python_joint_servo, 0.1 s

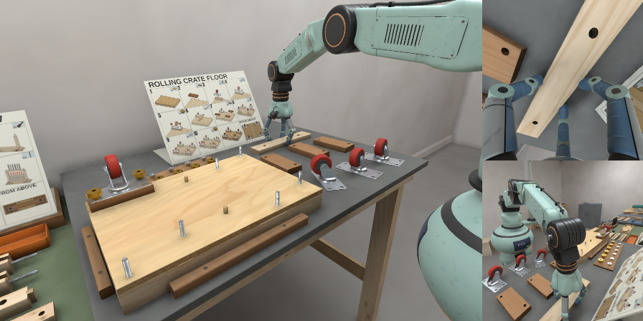R joints 14 68 39 2 65 -16, 656 -172 20, 0 0 -100, 100 2 0, 58, tips 0 -42 147, 29 19 146, -29 19 146. Torso joints 277. Base. Camera -70 522 352, 76 -53 -39, -59 -81 -5
arm.servo_j([0.248, 1.184, 0.683, 0.040, 1.139, -0.280])
arm.gripper.move(0.058)
arm.move_thumb(0.000, -0.042, 0.147)
arm.move_index(0.029, 0.019, 0.146)
arm.move_middle(-0.029, 0.019, 0.146)
torso.move(0.277)
base.move(0.000, 0.000, 0.000)

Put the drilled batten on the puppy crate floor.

arm.servo_j([0.245, 1.153, 0.706, 0.035, 1.147, -0.280])
arm.gripper.move(0.044)
arm.move_thumb(0.000, -0.030, 0.144)
arm.move_index(0.027, 0.010, 0.144)
arm.move_middle(-0.026, 0.010, 0.144)
